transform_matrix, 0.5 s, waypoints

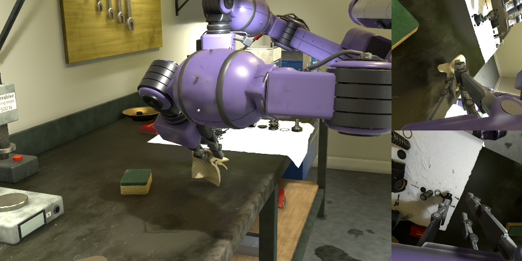R 430 -400 161, 0 0 -100, 50 87 0, 35. L 570 -97 87, -46 -54 -71, -60 -41 69, 5. Camera 842 808 383, -26 -93 -25, -96 28 -3
right matrix: -0.865 0.502 0.000 0.430 0.502 0.865 0.000 -0.400 0.000 0.000 -1.000 0.161; gripper: 0.035
left matrix: 0.658 -0.598 -0.458 0.570 -0.741 -0.406 -0.535 -0.097 0.134 0.692 -0.710 0.087; gripper: 0.005

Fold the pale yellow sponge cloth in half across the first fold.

right matrix: -0.865 0.502 -0.001 0.430 0.502 0.865 0.000 -0.399 0.000 0.000 -1.000 0.161
left matrix: 0.762 -0.397 -0.512 0.597 -0.648 -0.473 -0.597 -0.062 -0.005 0.786 -0.618 0.063; gripper: 0.007
